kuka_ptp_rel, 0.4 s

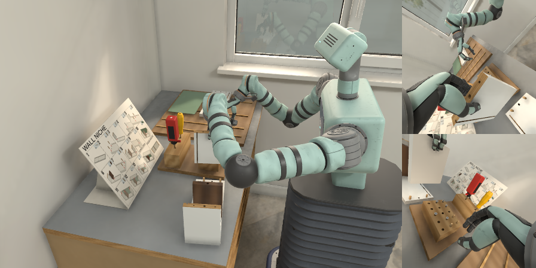R joints 28 30 6 119 89 -113 45, 480 -218 158, 0 26 -97, 91 40 11, 20, tips 12 23 104, 20 56 105, 5 56 105. L joints 82 52 -55 105 109 -75 6, 499 47 247, 20 3 -98, -16 99 0, 14, tips 13 -24 104, 20 -51 105, 5 -50 105. Torso joints 242. Base. Camera 255 1094 912, 22 -82 -52, -97 -25 -2

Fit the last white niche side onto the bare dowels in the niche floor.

R: GRIP(19.8)
L: PTP_REL {A1 -1.66, A2 -0.24, A3 -0.30, A4 0.44, A5 -1.87, A6 1.10, A7 -0.49}
L: GRIP(0.5)
L: SET_thumb({thumb_x -2.1, thumb_y -0.8, thumb_z 0.0})
